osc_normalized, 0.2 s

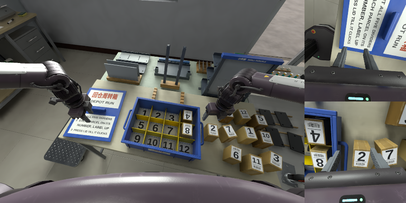R 441 -324 923, 1 1 -100, -1 -100 -1, 72. L 433 323 963, 0 0 -100, 100 0 0, 40. Base. Head 0 54. Camera 129 -1 1514, 58 0 -81, 0 -100 0

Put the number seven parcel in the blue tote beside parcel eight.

[-0.126, -0.272, -0.026, -0.010, -0.001, 0.108, -0.32, 0.001, -0.002, 0.000, 0.000, 0.000, 0.000, 0.28, 0.000, 0.000, 0.000, 0.000, 0.000]
